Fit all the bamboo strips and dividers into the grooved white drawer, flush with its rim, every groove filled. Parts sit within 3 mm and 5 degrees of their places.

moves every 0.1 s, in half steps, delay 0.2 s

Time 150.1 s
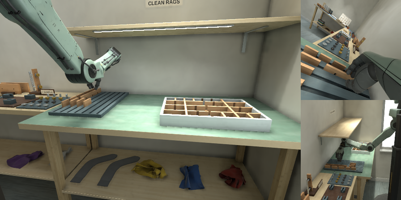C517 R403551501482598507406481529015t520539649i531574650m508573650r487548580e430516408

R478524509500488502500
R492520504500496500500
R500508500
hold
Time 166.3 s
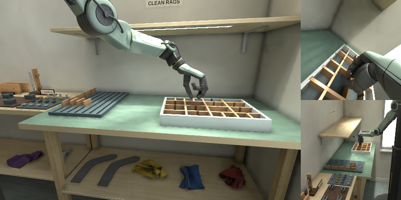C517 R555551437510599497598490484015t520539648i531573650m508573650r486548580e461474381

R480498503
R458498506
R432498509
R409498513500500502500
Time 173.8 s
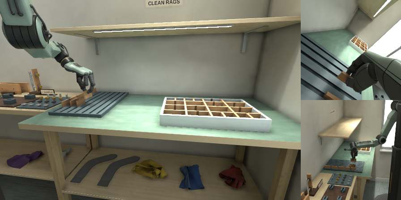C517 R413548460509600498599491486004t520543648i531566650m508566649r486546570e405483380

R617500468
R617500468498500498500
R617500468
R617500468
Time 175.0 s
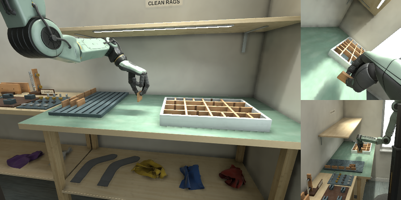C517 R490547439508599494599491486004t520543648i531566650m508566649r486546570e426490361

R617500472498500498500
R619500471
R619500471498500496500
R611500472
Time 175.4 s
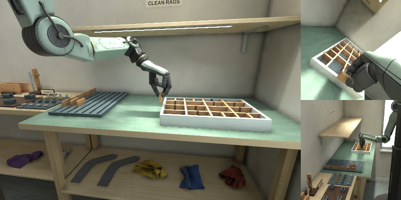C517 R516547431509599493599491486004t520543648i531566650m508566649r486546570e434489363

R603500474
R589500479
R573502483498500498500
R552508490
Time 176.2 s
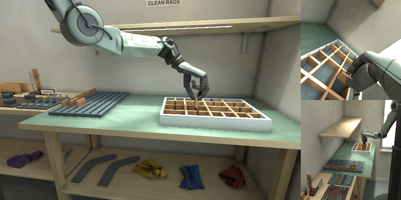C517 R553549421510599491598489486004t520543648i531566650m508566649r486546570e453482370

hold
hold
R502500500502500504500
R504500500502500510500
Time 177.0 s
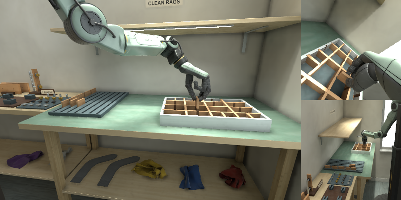C517 R554549421506599492599493486004t520543648i531566650m508566649r486546570e455481371

R500506502
hold
R500502500506500500500
R498504498510500500500
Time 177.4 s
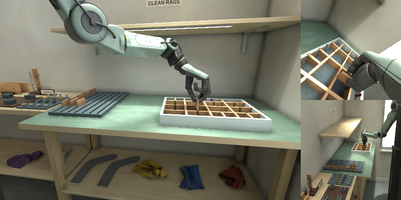C517 R554551421506599492599493486004t520543648i531566650m508566649r486546570e456480371

R498506494510500498500
R498506494508500498500
R500506496
R500502500502500500500
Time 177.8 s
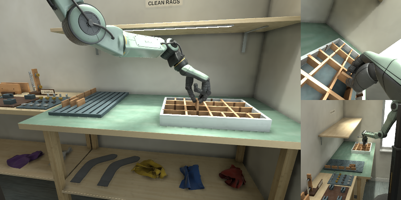C517 R554552421506600497599493486004t520543648i531566650m508566649r486546570e454482369

R500500500
hold
R500502500
R500510500502500502500
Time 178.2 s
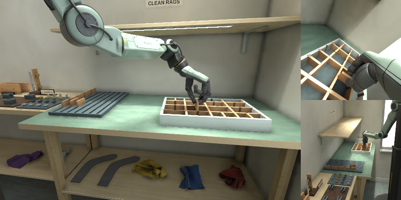C517 R554552421506600500599494486004t520543648i531566650m508566649r486546570e454482368

R500520498
R500524500502500502500
R498526500
R498526500
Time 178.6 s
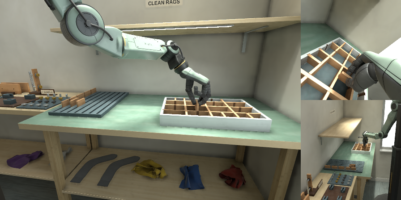C517 R554555420506600500599495485004t520543648i531566650m508566649r486546570e454482368

R498524500
R500518500
R500514500
hold
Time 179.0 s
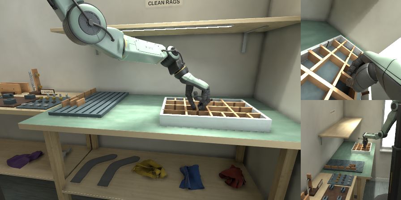C517 R554560420505600501599495485004t520543648i531566650m508566649r486546570e455481368

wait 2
Rt501507498i499496499m500497499
Rt500499500i500499500m500499500
R500498500i500501500m500501500
hold
Rt500500499i500501500m500501500
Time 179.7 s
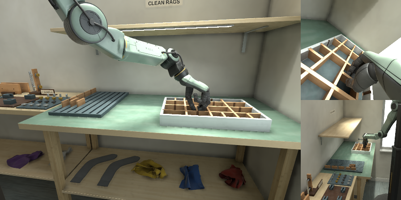C517 R554562420505600501599495485006t520542648i531567651m508567650r486546570e456481369

R500498500t500499500i500501500m500501500
R500494500t500497500i500503500m500504500
R500488500m500503499
R500468500i500504500m500504500r500501503
R494452502r500501505
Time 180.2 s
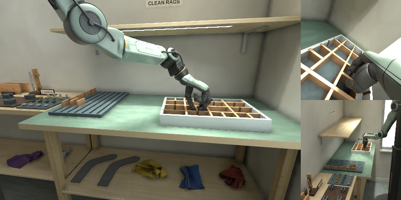C517 R554561420505600501599495485011t520539648i531570650m508570650r486546570e456481369

R470454507t500501501i500502500r501501506
R441466516m500501500r500501506
R413482523r500502504
R395494528
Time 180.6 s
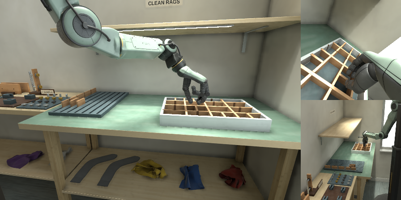C517 R549552422505600501599495485015t520539649i531573650m508573650r487547576e452483367

R385502530500500502500r500501501
R383502530
R383502532500500504500
R383502532
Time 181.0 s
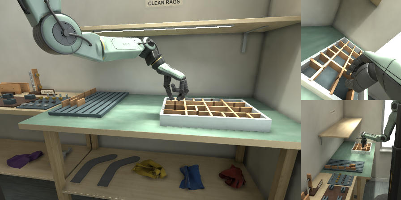C517 R526550428505600501599495485014t520539649i531573650m508573650r486549579e439488362

R383502532
R383502532
R383502530498500504500
R383502532
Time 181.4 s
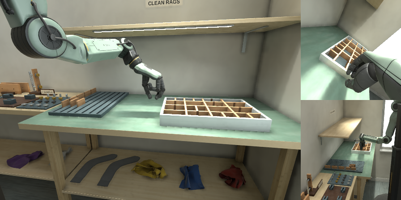C517 R500550435504600501599496485014t520539649i531573650m508573650r486549579e429490358

R383502532
R385502530
R385502530500500504500
R383502532
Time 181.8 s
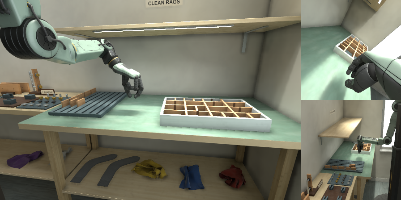C517 R474550442504600500599496485014t520539649i531573650m508573650r486549579e423491358

R383502532
R383500534500498504500
R383500532
R383500532
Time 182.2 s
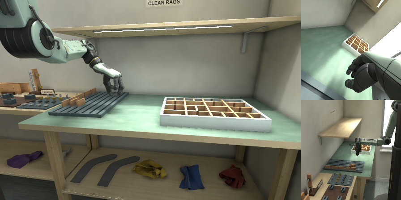C517 R448550449503600501599497485014t520539649i531573650m508573650r486549579e419490362

R383502532
R385502532498500504500
R389500530
R397502528500500504500
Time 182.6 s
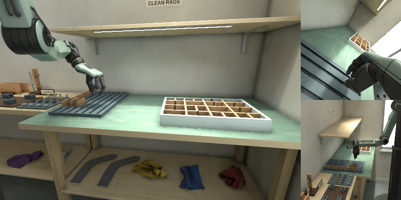C517 R423550456502600500599498486014t520539649i531573650m508573650r486549579e412487371

R413506523
R433512519
R462522511
R486526503
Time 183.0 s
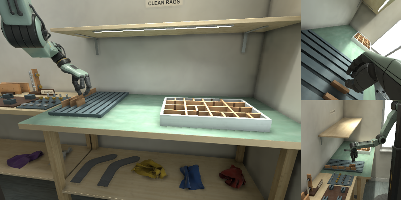C517 R402551461501600500599499486014t520539649i531573650m508573650r486549579e403482381

R498518500
hold
hold
hold
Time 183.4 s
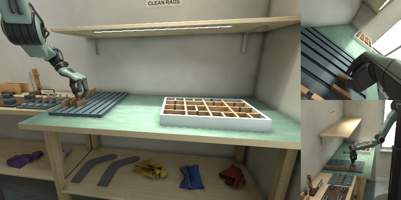C517 R398556462500600500599500486014t520539649i531573650m508573650r486549579e399480385

R500514500
R500526502
R500528502
R500522500
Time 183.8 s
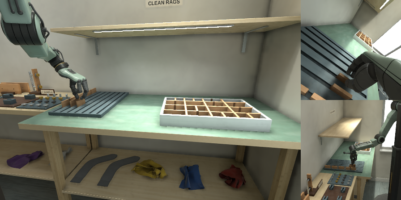C517 R398558462500600500599500486014t520539649i531573650m508573650r486549579e399480385

R500514498
R500508500
hold
hold
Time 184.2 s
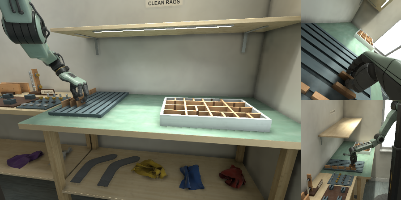C517 R398562462500600500599500486014t520539649i531573650m508573650r486549579e399479387

Rt500503499i500497499m500499500
Rt500506499i500493499m500495500
Rt500505500i500494500
Ri500496500m500495500
Rt500498500i499501500m500495500
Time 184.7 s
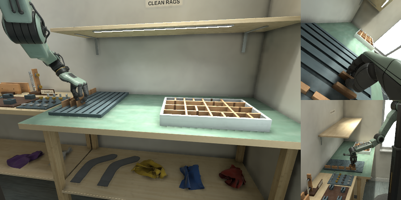C517 R398562462500600500599500486008t520543648i531569650m508571650r486549579e399479387

R500502500t500505498i499497499m500498499
Rt501512496i499494498m500497498r500500497
Rt501517495i499492498m500496497
Ri498493497m500495497r500500496
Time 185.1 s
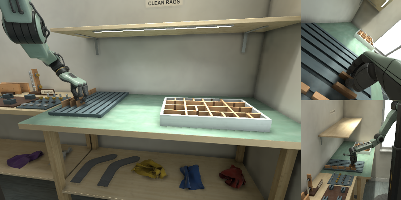C517 R398563462500600500599500486006t520543648i531568650m508568650r486549579e399478387

Ri498492497m499493497r500500497
Ri498491497r500500497
Rr500500497
Rr500501497
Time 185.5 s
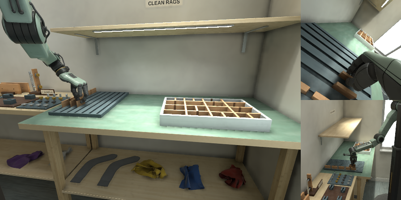C517 R398563462500600500599500486004t519545648i531568650m508568650r486549575e399478387

Rt502514495r500497499
Rm500494497r500497499
Rr500497499
hold
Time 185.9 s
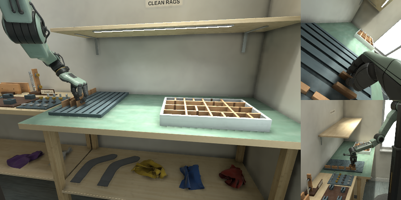C517 R398563462500600500599500486004t519545648i531567650m508568650r486547572e399478387

hold
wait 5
R500496500
R500490500
R500482498
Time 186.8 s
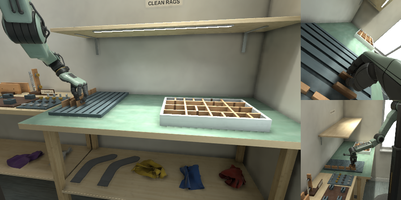C517 R398563462500600500599500486004t520545648i531567650m508568649r486546571e399478387

R500474498
R500466500
R500464502
R500466500
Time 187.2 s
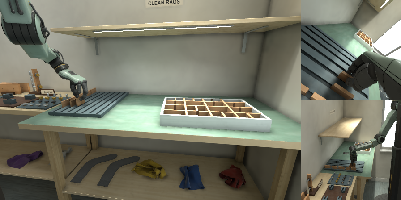C517 R398558462500600500599500486004t520544648i531567650m508568649r486546571e399479385

R504466498
R522468495
R545472488498502500500
R573484479
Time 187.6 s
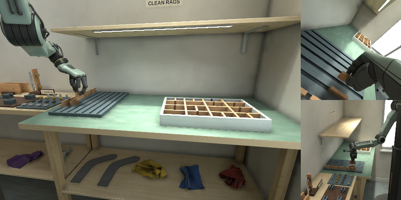C517 R399550462500600500599500486004t520544648i531567650m508568649r486546571e400481384

R599494474498500498500
R611500468
R615500466498500498500
R615500466
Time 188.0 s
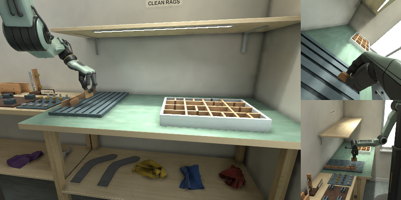C517 R417547457500600498599500485004t520544648i531567650m508568649r486546571e408485377

R615500468498500498500
R615500468
R617502468498500496500
R615502468
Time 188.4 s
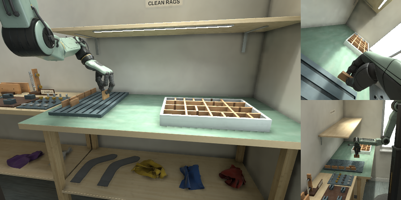C517 R443547449500600497599500486004t520544648i531567650m508568649r486546571e416489366

R615500468498502498500
R615500466
R617500468498500496500
R617500470
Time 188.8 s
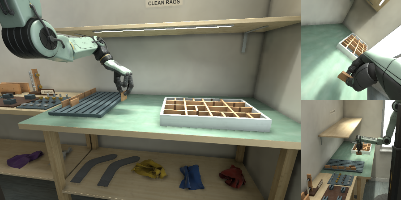C517 R469547442500600495599499485004t520544648i531567650m508568649r486546571e422490361

R617500470498500496500
R617500468
R615500468
R609500470498500498500
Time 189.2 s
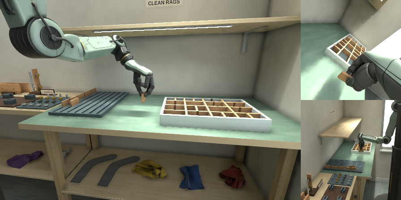C517 R495547434501600494599498485004t520544648i531567650m508568649r486546571e427490360

R603498474
R587502479498500496500
R571504483
R550508488
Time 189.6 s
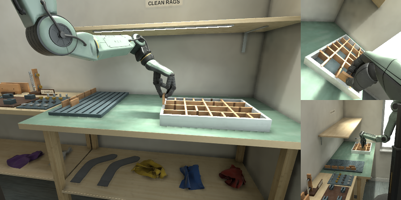C517 R518547427502600493599497485004t520544648i531567650m508568649r486546571e435489362

R532510493
R516508497
hold
hold
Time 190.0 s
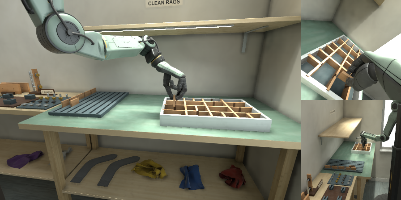C517 R528549425502600492599496485004t520544648i531567650m508568649r486546571e440487364

hold
R500502502502504500500
R502506502502506502500
R502508500
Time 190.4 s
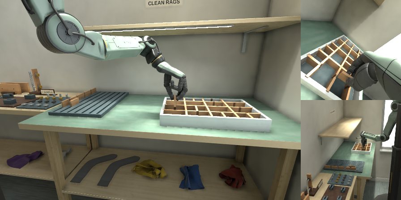C517 R529549425503600492599496485004t520544648i531567650m508568649r486546571e440487364

R500508500
R500506500
R500506500
R500504502
